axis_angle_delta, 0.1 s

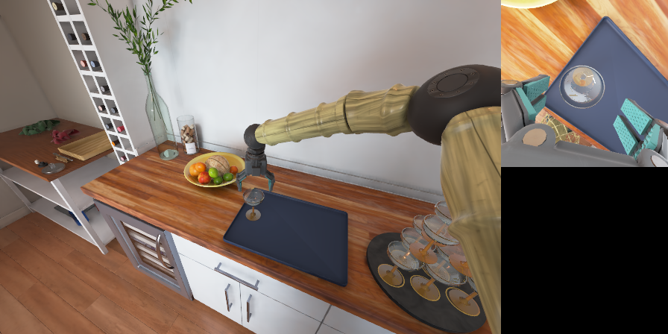R 704 279 174, 0 0 -100, 44 -90 0, 112. Base. Camera 131 38 696, 75 35 -56, 42 -91 0

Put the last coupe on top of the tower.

position: 0.1 0.8 -1.5; rotation: 0.21 -0.40 0.89 1.1
base: 0.0 0.0 0.0
